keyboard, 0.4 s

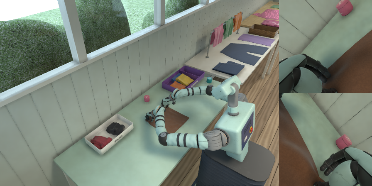R 178 1249 1469, -5 100 2, -88 -5 46, 23, tips 12 21 104, 18 57 105, 4 57 105. L 32 1250 1295, -4 100 3, 77 5 -64, 23, tips 12 -22 104, 18 -57 105, 4 -57 105. Base. Camera 1267, -3 59 80, 100 5 0

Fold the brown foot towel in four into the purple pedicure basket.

R> r9 w1 z24 thumb 1 -9 -1 index 0 7 0 middle 0 6 0 L> a2 r10 w1 z15 thumb 0 6 0 index 0 -5 0 middle 0 -5 0
